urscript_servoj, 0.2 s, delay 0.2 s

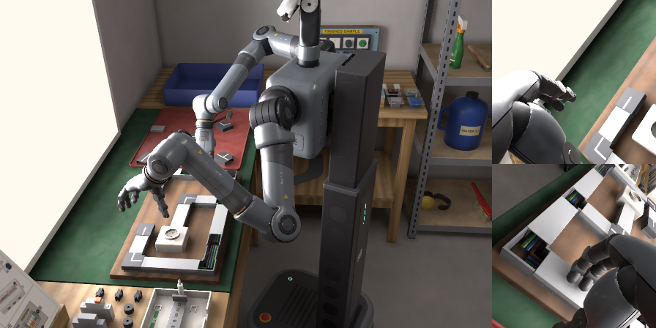R joints 81 44 -96 114 100 -41 -40, 406 36 860, 5 -9 -99, -42 90 -11, 49, tips 17 12 123, 26 77 123, 6 78 124, -13 41 66. L joints -25 29 55 140 65 -98 -10, 294 503 1024, 0 0 -100, -100 0 0, 96, tips 17 13 122, 29 -106 123, 6 -107 125, -18 -107 121. Torso joints 674. Base. Camera -484 1290 1839, 43 -73 -54, -87 -49 -4
servoj([1.4137, 0.7723, -1.6717, 1.9852, 1.7491, -0.7148, -0.7015]) # right
rq_move(125) # right
set_thumb([0.017, 0.012, 0.123]) # right
set_index([0.026, 0.077, 0.123]) # right
set_middle([0.006, 0.078, 0.124]) # right
set_ring([-0.013, 0.041, 0.066]) # right
servoj([-0.4350, 0.5056, 0.9651, 2.4457, 1.1300, -1.7183, -0.1663]) # left
rq_move(0) # left
set_thumb([0.017, 0.013, 0.122]) # left
set_index([0.029, -0.106, 0.123]) # left
set_middle([0.006, -0.107, 0.125]) # left
set_ring([-0.018, -0.107, 0.121]) # left
set_torso([0.674])
set_base([0.000, 0.000, 0.0000])

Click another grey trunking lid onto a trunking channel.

servoj([1.4417, 0.7904, -1.6730, 2.0184, 1.7270, -0.7384, -0.6548]) # right
rq_move(105) # right
set_thumb([0.016, 0.012, 0.123]) # right
set_index([0.027, 0.086, 0.126]) # right
set_middle([0.006, 0.085, 0.125]) # right
servoj([-0.4342, 0.5072, 0.9710, 2.4476, 1.1352, -1.7224, -0.1647]) # left
set_torso([0.673])
set_base([0.000, 0.000, -0.0003])
